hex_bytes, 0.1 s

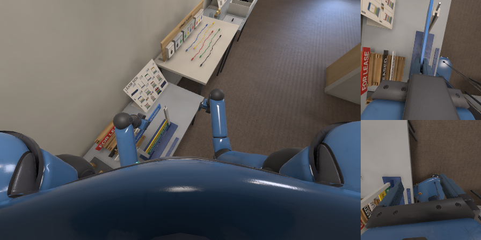R 184 735 416, -2 99 14, 94 7 -32, 94. L -202 667 300, 19 91 38, 88 1 -47, 9. Base. Camera 1039, 0 90 43, 100 0 0

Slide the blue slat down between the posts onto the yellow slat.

800800800800800800000803838830800800800FF1800800800
